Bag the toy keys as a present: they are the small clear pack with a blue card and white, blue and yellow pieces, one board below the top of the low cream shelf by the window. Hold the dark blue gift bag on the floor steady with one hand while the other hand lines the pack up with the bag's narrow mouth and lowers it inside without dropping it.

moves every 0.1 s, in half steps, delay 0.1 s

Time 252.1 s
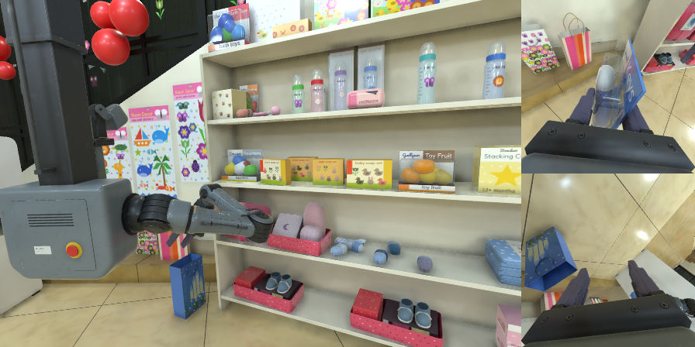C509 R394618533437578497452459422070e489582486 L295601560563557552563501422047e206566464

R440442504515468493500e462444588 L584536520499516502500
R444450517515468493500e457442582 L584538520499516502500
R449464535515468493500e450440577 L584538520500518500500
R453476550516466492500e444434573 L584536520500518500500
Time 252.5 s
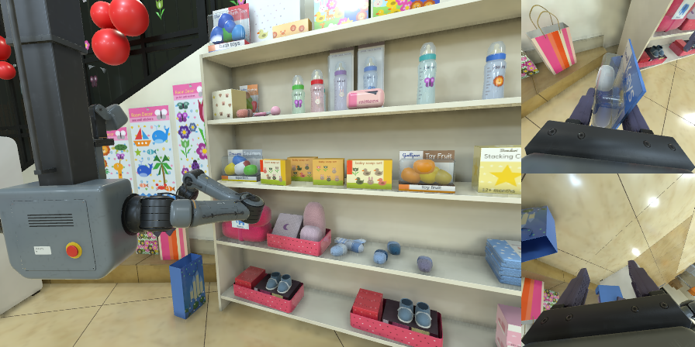C509 R381605535443582491472470409070e481571506 L314609564569559542552500415047e208558487

R456486562516468492500e444428566 L581536521499518502500
R459492572516468494500e441422552 L579536519499518502500
R461498575516468494500e437416544 L573532518500514500500
R463498577516468492500e428410540 L561524514500512500500
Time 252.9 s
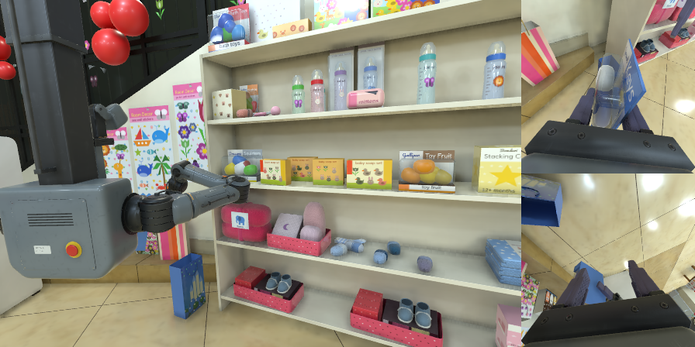C509 R371601548451586487495482402070e468554521 L332618568573560532540500408047e218554510

R461496575516468492500e420412534 L543516508500510500500
R461496575517470493500e416438531 L525510506500506500500
R464498568515474493500e422462528 L509504504
R469500554511478495500
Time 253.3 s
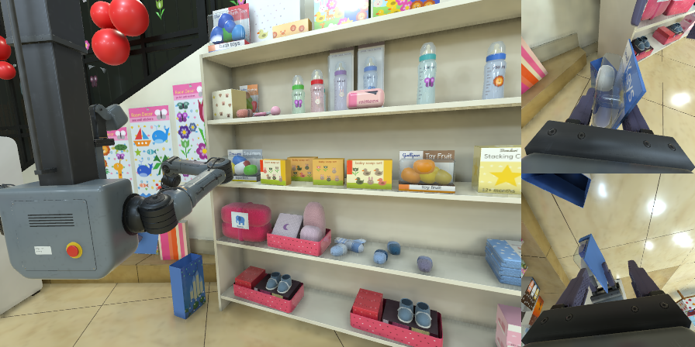C509 R363600565460591487519494402070e450537529 L343622570575561526533500406047e226554521

R478500538510482497500
R487500525507488497500
R496498512
R500500503
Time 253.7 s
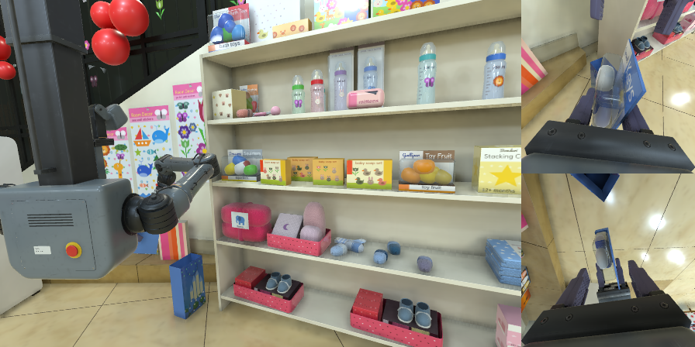C509 R357600575464593487533499405070e437532533 L343623570575561526533500406047e227554522

hold
hold
hold
hold
R499500502
